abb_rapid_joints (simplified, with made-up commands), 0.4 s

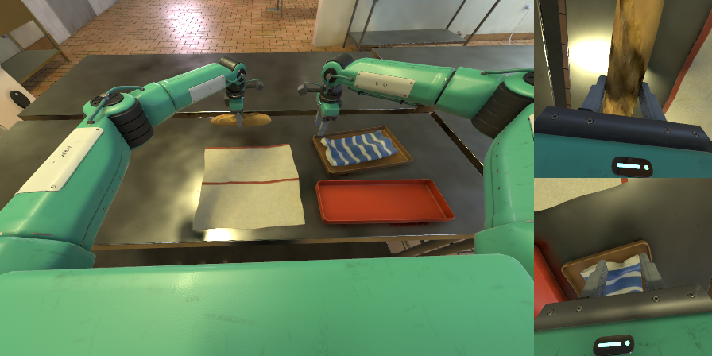R joints 94 37 -102 83 -86 80 -46, 679 -222 112, 1 1 -100, 100 3 1, 48. L joints 84 11 -91 49 -96 80 -50, 790 91 72, 9 0 -100, -100 -1 -9, 47. Torso joints 703. Base. Camera 130 -3 583, 57 -2 -82, -3 -100 0
T_ROB_R: MoveAbsJ [93.9,36.6,-102.0,83.2,-85.7,79.7,-45.5], v10, fine, tool0;
T_ROB_R: g_MoveTo 47.7;
T_ROB_L: MoveAbsJ [84.0,10.7,-91.3,49.0,-96.3,80.0,-50.4], v10, fine, tool0;
T_ROB_L: g_MoveTo 47.5;
Set_torso [703.1];
Set_base [0.0,0.0,0.0];

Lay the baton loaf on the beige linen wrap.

T_ROB_R: MoveAbsJ [93.9,36.6,-102.0,83.3,-85.7,79.7,-45.5], v10, fine, tool0;
T_ROB_L: MoveAbsJ [84.0,16.4,-92.0,63.3,-97.5,80.3,-41.6], v150, fine, tool0;
T_ROB_L: g_MoveTo 46.5;
Set_base [0.0,-0.2,0.0];
